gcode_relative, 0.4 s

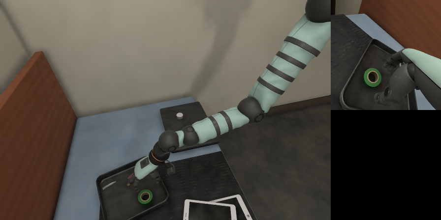R 452 428 87, 0 0 -100, 77 64 0, 68, tips 15 6 124, 24 90 126, 5 89 125, -11 40 66, -27 38 59. Base. Camera 150 743 828, 37 -67 -65, -90 -42 -9

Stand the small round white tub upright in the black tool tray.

G91 G1 X7.3 Y-81.1 Z17.5 A0.0 B-0.2 C-7.4 S59.5
M100 (thumb) 0.1 2.8 0.0
M100 (index) -0.3 -3.5 0.0
M100 (middle) 0.0 -2.3 0.0
